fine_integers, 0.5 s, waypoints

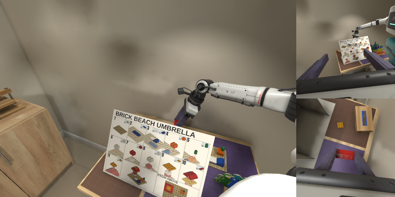R 474 -500 123, 29 22 -93, 63 -78 1, 63. L 378 271 378, 27 -95 -16, -96 -28 4, 128. Base. Head -37 32. Camera 142 -54 620, 68 -51 -53, -60 -80 0
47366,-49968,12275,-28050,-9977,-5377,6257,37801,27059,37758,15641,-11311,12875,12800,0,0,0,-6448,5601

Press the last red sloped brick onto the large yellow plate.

36843,-54029,14645,-28997,-7551,-5582,5268,37788,27064,37764,15657,-11308,12887,12800,0,-3,0,-6442,5601
